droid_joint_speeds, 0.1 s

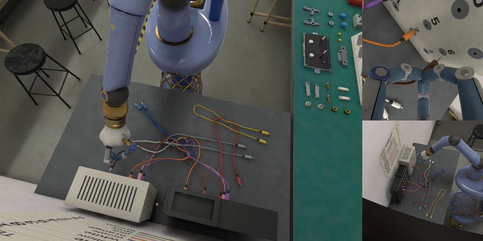R joints -3 38 -15 113 -65 -12 125, 624 -71 115, 57 -2 -82, 36 -89 28, 0, tips 0 -7 133, 5 4 131, -8 6 134. Torso joints 575. Base. Camera 727 165 809, -39 -7 -92, -22 98 2

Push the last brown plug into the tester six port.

[0.01, 0.00, 0.01, -0.01, -0.02, 0.01, 0.01, 0.98, 0.000, -0.010, 0.010, 0.029, 0.019, 0.030, -0.024, 0.015, 0.026, -0.001, 0.000, 0.000, 0.00]
